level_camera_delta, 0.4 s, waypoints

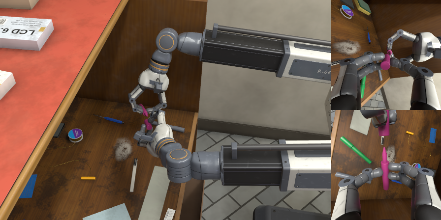R -73 815 845, -32 89 -33, -92 -37 -11, 8, tips 0 -14 129, 12 12 130, -12 11 131. L -56 790 774, -36 31 88, 43 -78 45, 8, tips 0 15 130, 12 -10 130, -12 -10 131. Camera 949, 0 69 73, 100 0 0

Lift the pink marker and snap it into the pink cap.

R502497494500500500492t500514491i500488493m500487492 L504489508491498499492t500497499i500504498m500504498
